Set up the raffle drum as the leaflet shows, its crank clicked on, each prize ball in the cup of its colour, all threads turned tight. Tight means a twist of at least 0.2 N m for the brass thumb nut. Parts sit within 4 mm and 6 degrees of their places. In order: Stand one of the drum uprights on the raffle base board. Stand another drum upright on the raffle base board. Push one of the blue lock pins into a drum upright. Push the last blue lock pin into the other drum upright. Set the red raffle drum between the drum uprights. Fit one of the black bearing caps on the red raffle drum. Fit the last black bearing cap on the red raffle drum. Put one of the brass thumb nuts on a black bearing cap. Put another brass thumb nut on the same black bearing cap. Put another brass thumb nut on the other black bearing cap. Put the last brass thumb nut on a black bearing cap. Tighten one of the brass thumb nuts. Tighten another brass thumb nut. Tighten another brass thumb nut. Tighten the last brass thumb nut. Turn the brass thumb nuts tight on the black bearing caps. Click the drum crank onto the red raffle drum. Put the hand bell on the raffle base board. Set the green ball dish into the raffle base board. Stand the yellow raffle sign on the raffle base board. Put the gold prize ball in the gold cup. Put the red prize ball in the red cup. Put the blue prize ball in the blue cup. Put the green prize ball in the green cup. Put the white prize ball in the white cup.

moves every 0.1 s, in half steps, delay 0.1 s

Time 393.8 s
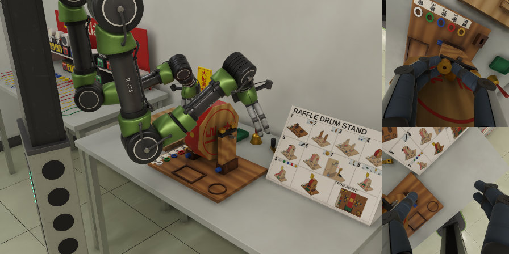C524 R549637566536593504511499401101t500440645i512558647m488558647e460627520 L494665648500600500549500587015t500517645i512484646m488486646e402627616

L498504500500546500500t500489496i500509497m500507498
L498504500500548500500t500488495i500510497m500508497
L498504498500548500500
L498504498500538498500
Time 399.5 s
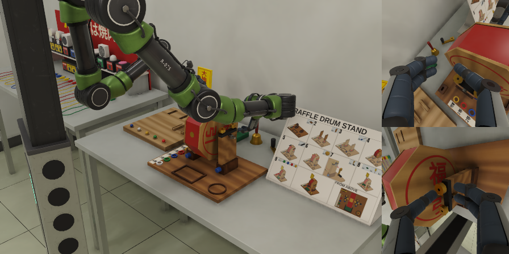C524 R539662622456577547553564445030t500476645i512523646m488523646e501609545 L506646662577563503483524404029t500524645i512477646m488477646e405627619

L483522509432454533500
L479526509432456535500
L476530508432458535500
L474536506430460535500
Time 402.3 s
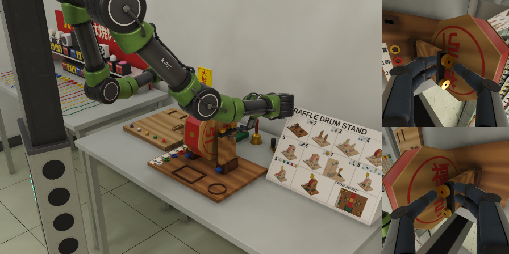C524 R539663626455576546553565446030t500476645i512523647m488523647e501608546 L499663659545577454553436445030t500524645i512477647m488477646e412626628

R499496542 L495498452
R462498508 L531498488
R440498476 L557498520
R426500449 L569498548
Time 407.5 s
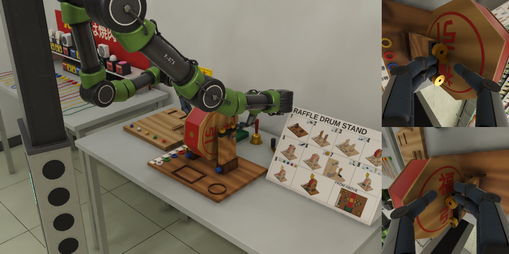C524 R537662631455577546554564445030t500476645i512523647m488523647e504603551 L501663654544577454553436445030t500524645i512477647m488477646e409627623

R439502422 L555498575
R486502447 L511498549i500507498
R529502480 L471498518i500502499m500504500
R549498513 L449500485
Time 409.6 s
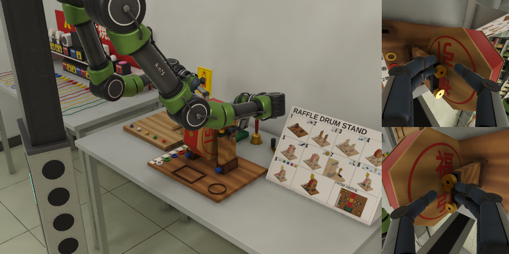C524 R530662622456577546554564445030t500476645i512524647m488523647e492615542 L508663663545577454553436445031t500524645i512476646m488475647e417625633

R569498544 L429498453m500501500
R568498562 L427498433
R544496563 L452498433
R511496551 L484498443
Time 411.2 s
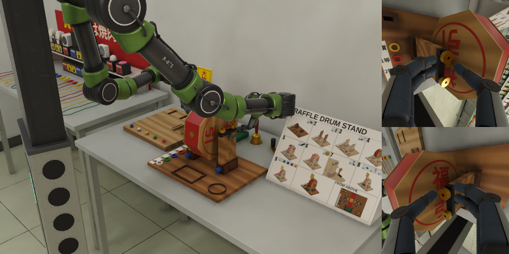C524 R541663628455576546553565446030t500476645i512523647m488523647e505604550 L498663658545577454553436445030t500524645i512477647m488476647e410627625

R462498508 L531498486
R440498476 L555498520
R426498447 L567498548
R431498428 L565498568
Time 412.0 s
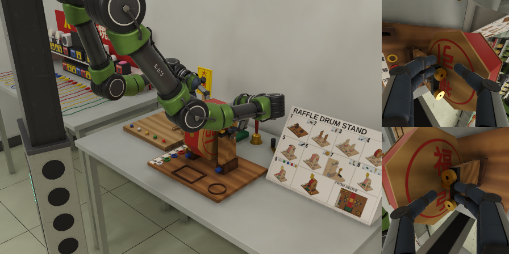C524 R530662621456577546554564445030t500476645i512524647m488523647e492615541 L508663664545577454553436445031t500524645i512476647m488476647e418625634

R572498555 L426498439m500501500
R554496565 L439498430
R524496557 L470498436
R486496535 L507498461
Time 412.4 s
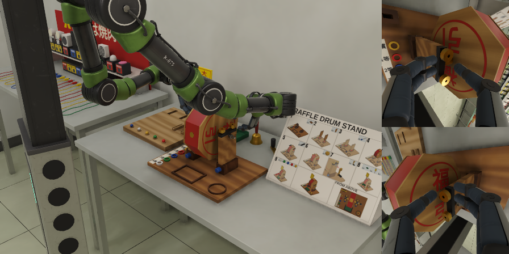C524 R541662628455576546553565446030t500476645i512523647m488523647e506602550 L498663657545577454553436445029t500524645i512477647m488477647e409627624

R456500499 L540498499
R434498466 L562498530
R428498441 L568498554
R433498422 L563498572
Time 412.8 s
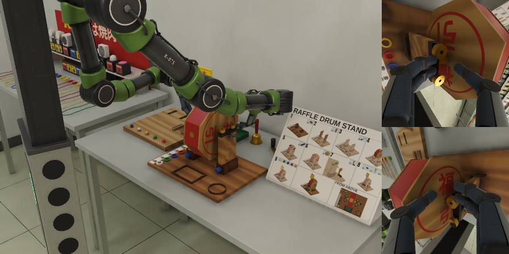C524 R537662631455577546554564445030t500476645i512523647m488523647e502605550 L501663654544577454553436445030t500524645i512477647m488477647e410627625

R459504433 L536500562
R507502461 L490498535
R550500505 L447500491
R569498540 L429498457
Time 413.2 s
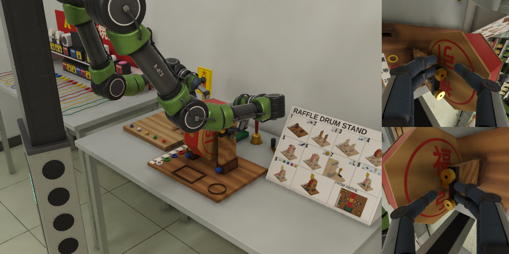C524 R531662621455577546554564445030t500476645i512524647m488523647e492615541 L508663664545577454553436445030t500524645i512477647m488476647e417625634

R570498562 L426498435
R546496563 L449498431
R514494555 L480498441
R475498524 L518498471
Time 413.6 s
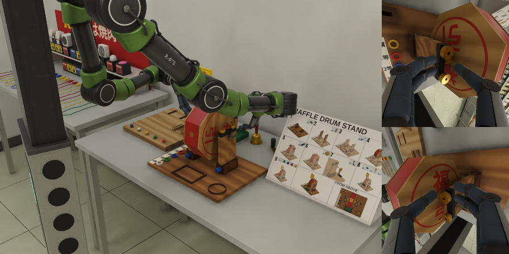C524 R542662629455576546553565446030t500476645i512523647m488523647e507601551 L497663656545577454553436445030t500524645i512477647m488477647e408627623

R447500487 L549498509
R429500457 L567498538
R428498435 L566498562
R435500420 L559496576
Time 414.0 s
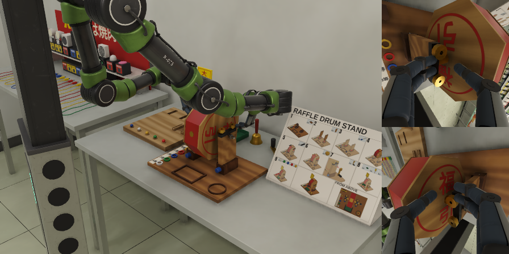C524 R537662630456577546554564445030t500476645i512523647m488524647e501607549 L502663655544577453554436445031t500524645i512475647m488477647e411627625

R476502441 L522500555i500506499
R520502473 L477498524
R549498507 L451500489i500501500
R546496525 L450498471
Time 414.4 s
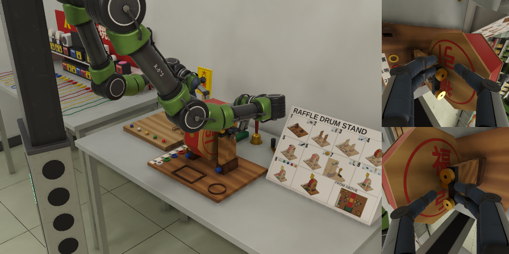C524 R531662621455577546554564445030t500476645i512524647m488523647e493614542 L507663664545577454553436445030t500524645i512477647m488477647e417625634

R528498522 L468498472
L483498481
R502498504
hold
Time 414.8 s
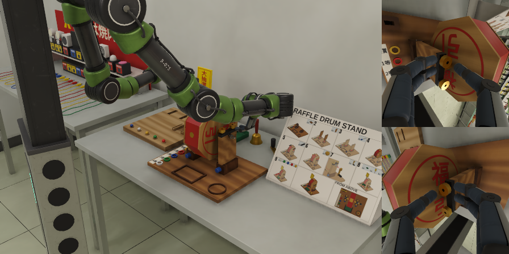C524 R537662624455576546553565445030t500476645i512523647m488523647e500609546 L501663661545577454553436445029t500524645i512477647m488477647e412626628

hold
hold
R512498533 L484498465
R522500563 L474498436
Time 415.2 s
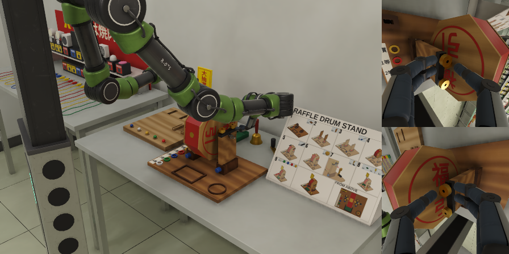C524 R538662625455576546553564445030t500476645i512523647m488523647e500608546 L501663660545577454553436445029t500524645i512477647m488477647e412626628

R503498548 L495498448
R466498502 L530498492
R437500460 L558498534
R432498434 L562498562
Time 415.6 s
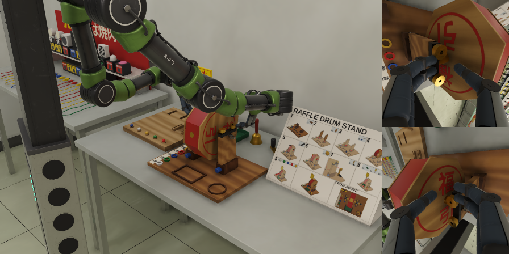C524 R537662631455577546554564445030t500476645i512523647m488523647e504604551 L501663654544577454553436445030t500524645i512477647m488477647e409627624

R439502424 L555498575
R486500447 L511500549500500500500i500505499
R531500482 L469498516i500501499
R562498524 L436498474
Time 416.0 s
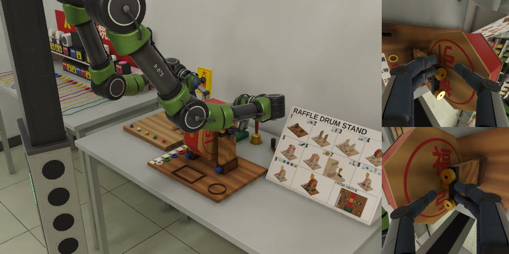C524 R531663621455577546554564445030t500476645i512524647m488523647e492615542 L508663664544577454554436445030t500524645i512477647m488476647e418625634

R569498550 L428498445
R560498562 L435498432
R532496558 L464498434
R499496544 L497498452
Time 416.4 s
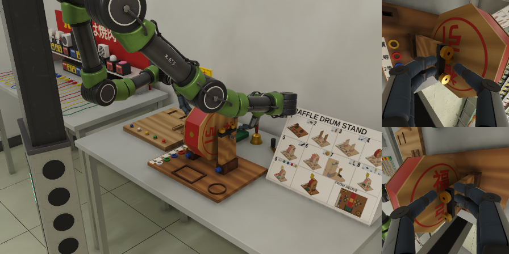C524 R542663629455576546553565446030t500476645i512523647m488523647e505604550 L497663656545577454554436445030t500524645i512477646m488477647e410627625

R462498508 L531500488
R440498476 L555500520
R426498447 L567498548
R431498428 L565496568
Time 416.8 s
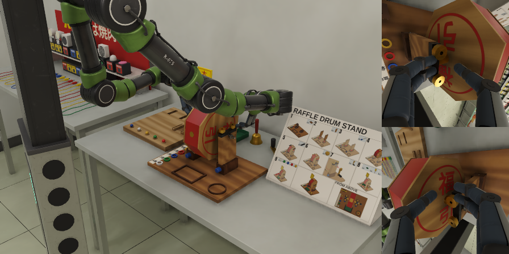C524 R537662631456577546554564445030t500476645i512523647m488524647e504604551 L502663654544577454554436445030t500524645i512476646m488477647e409627624

R445502425 L547498569i500504501
R495502452 L503498544i500504500
R538500492 L460500507
R564498530 L434498466i500501500
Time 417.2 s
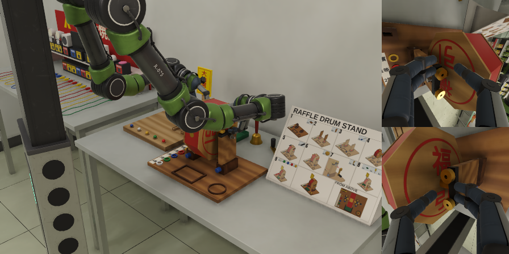C524 R531663621455577546554564445030t500476645i512524647m488523647e492615541 L507663664544577454554436445030t500524645i512477647m488477647e418625634

R570498554 L426498441
R556498562 L439498432
R526496558 L468498438
R493496539 L503498458
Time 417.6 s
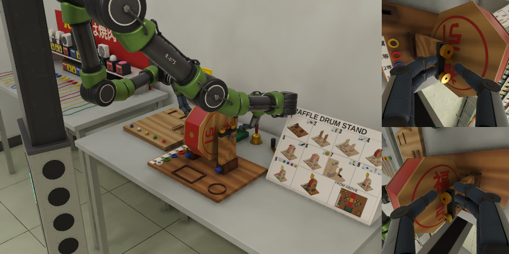C524 R542663629455576546553565446030t500476645i512523647m488523647e506603550 L497663656545577454554436445030t500524645i512477647m488477647e409627624

R458498503 L538498494
R436498468 L560500526
R426500443 L568498552
R431498424 L563498572
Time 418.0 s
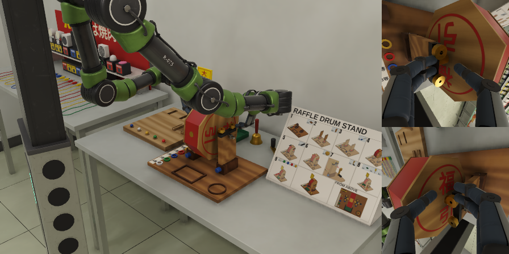C524 R537662630456577546554564445031t500476645i512523647m488525647e503605551 L502663655544577454554436445031t500524645i512475647m488477647e410627624

R453504429 L540498565
R503502458 L495498538
R546500499 L452500497
R568498536 L431498460
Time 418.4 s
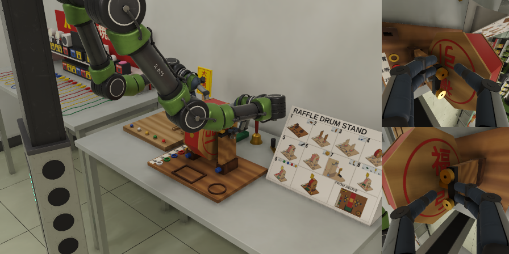C524 R532663621455577546554564445030t500476645i512523647m488523647e492615541 L507663664544577454554436445030t500524645i512477647m488477647e418625634

R570498558 L428498437
R550496563 L445498431
R520494557 L474498440
R482496531 L512498465
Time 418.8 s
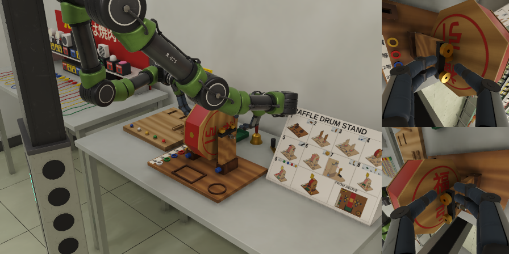C524 R542662630455576546553565446030t500476645i512523647m488523647e507602551 L497663655545577454554436445030t500524645i512477647m488477647e409627624

R452500495 L542498501
R431500462 L564500532
R428498439 L568498556
R435498420 L561498574
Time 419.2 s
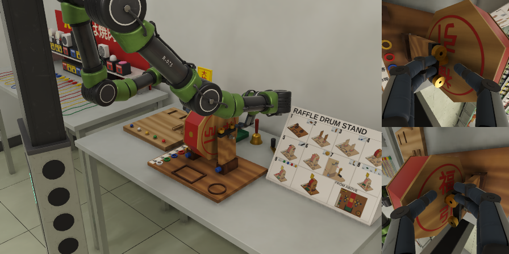C524 R536662630456577546554564445031t500476645i512523647m488526647e502606550 L503663655544577454554436445031t500524645i512473647m488477647e410627625

R464502436 L530500560
R512502465 L484498531
R553500509 L445500490
R569498542 L429498455
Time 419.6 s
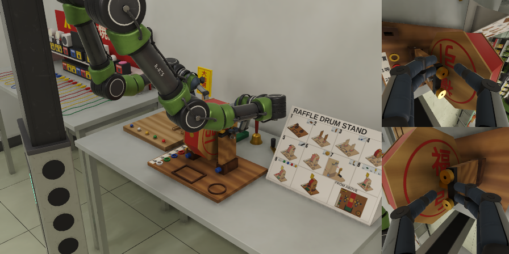C524 R532662621455577546554564445030t500476645i512523647m488523647e492615542 L506663664544577454554436445030t500524645i512477647m488477647e417625634

R568498562 L430498434
R544496561 L452498433
R514496553 L482498441
R475498524 L518498473
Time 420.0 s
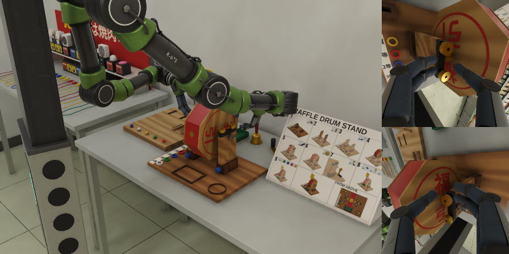C524 R542662630455576546553565446030t500476645i512523647m488523647e507601551 L496663655545577454554436445030t500524645i512477647m488477647e408627623

R449498487 L549498509
R429498459 L567498538
R428498435 L566498560
R435500420m500499500 L559498576i500502500
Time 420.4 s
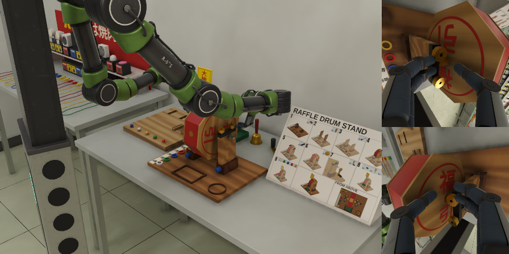C524 R536662629456577546554564445032t500476645i512523647m488527647e501607549 L503663656544577454554436445032t500524645i512472647m488477647e411627625

R474502440m500495499 L520500555i500506499
R520502473 L477498524
R549498507 L451500489i500501500
R546498525 L452498471
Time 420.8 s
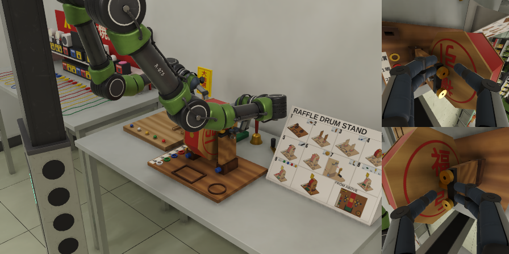C524 R533662621455577546554564445030t500476645i512523647m488523646e493614542 L506663664544577454554436445030t500524645i512477646m488477647e417625634

R528498522 L468498472
hold
R502498504
hold
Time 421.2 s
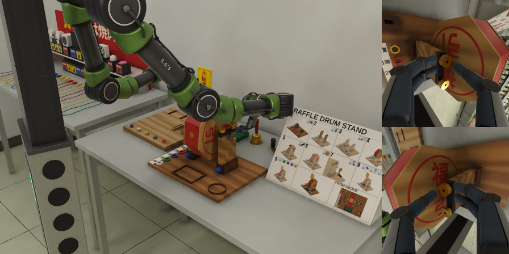C524 R538662624455576546553565445030t500476645i512523647m488523646e500609546 L501663660545577454554436445030t500524645i512477647m488477647e412626628

hold
L498498498
hold
R495494490 L490496495
R488486469498502498500 L471494484498500498500
R477484449 L452492473
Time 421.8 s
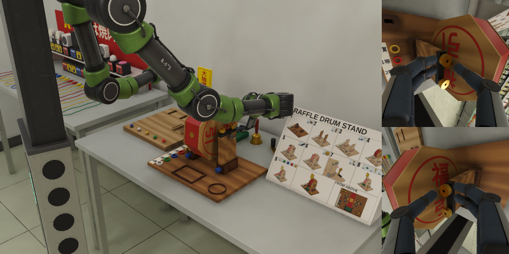C524 R538662625455576546554564445030t500476645i512523647m488523646e500609546 L501663660544577454554436445030t500524645i512477647m488477647e412626628

R464490438502500498500 L440492464
R456500441504498500500 L439496460
R457508453502498502500 L450502465
R466512468500500502500 L464504472502500500500
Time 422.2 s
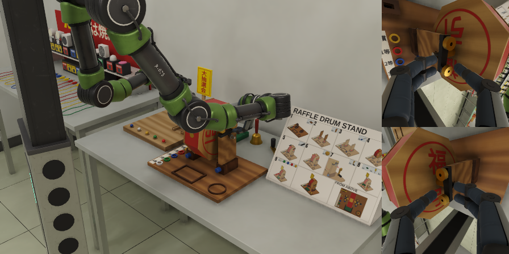C524 R533661616456577546554564445030t500476645i512523647m488523646e492615539 L492662655545576453553435446030t500524645i512477647m488477647e406627621

L481504485
hold
hold
hold
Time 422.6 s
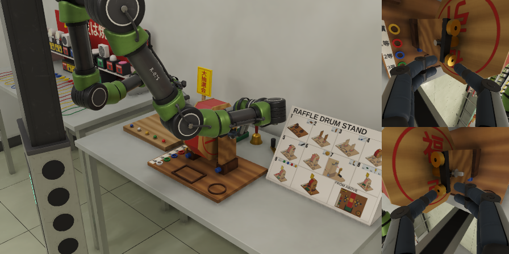C524 R529662612456577547554564445030t500476645i512523647m488523646e488618536 L488662652545576454553435445030t500524645i512477647m488477647e403628617

hold
R503498542 L491500454
R501498574 L491500422500502502500
R471498552 L522500444
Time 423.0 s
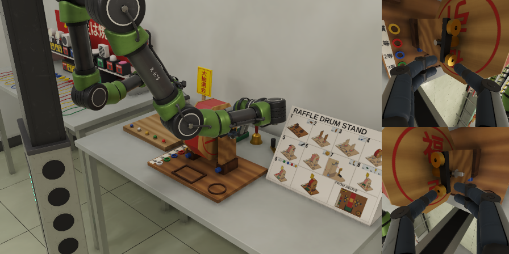C524 R529663613455576546553564445030t500476645i512523647m488523646e488618537 L488662651545576454553436445030t500524645i512477647m488477647e402628616

R435498492 L560498504
R422500441 L574498557
R435500422m500499500 L559498576i500501500
R482500447m500496500 L514498553500500498500
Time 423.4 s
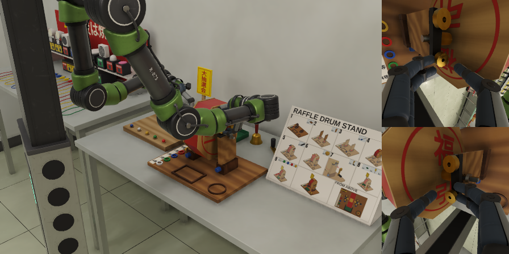C524 R523662617456577546554564445031t500476645i512523647m488526647e483620537 L494663648544577454554436445032t500524645i512473647m488477647e404627618

R529502484m500499500 L465498514
R570498533 L425500463
R583498567 L415498427
R555496573498500500500 L443498422
